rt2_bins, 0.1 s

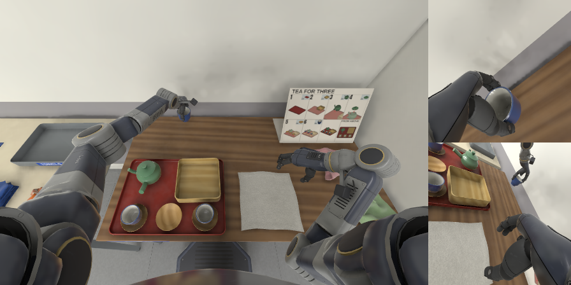R 356 -282 224, 3 3 -100, 62 78 5, 73, tips 15 3 125, 24 91 126, 7 91 125, -10 40 66, -21 39 59. L 743 159 146, 7 -1 -100, -99 9 -7, 63, tips 15 -5 125, 23 -83 126, 6 -83 125, -10 -43 56, -22 -42 51. Base. Head 0 54. Camera 107 0 763, 58 0 -82, 0 -100 0

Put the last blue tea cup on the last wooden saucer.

0 128 128 128 128 128 128 61 128 128 128 128 128 128 128 128 128 128 128 128 128 128 128 128 128 128 128 128 128 126 128 128 128 128 128 128 128 128 128 128 128 128 128 128 128 128 128 128 128 128
